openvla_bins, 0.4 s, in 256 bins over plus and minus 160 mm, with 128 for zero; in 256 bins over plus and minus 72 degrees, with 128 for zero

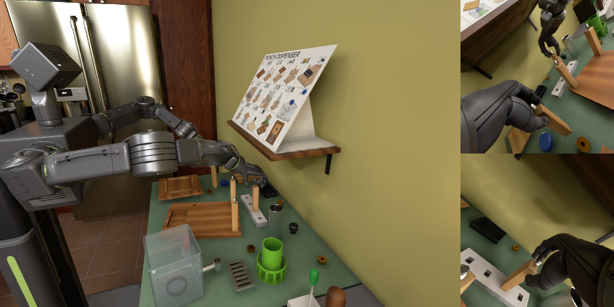R 95 123 847, 22 89 39, 94 -30 15, 30, tips 13 18 104, 20 61 105, 6 60 105, -8 34 56, -18 33 50. L -75 53 1006, 22 93 30, -95 13 29, 16, tips 14 -25 105, 19 -53 106, 5 -53 105, -8 -36 48, -18 -35 43. Base. Camera 549, -2 -93 -36

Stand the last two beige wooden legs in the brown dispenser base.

128 129 128 128 128 128 55 128 131 128 128 124 128 128 123 128 128 128 128 128 128 128 128 128 128 128 128 128 2 128 128 128 128 128 128 128 128 128 128 128 128 128 128 128 128 128 128
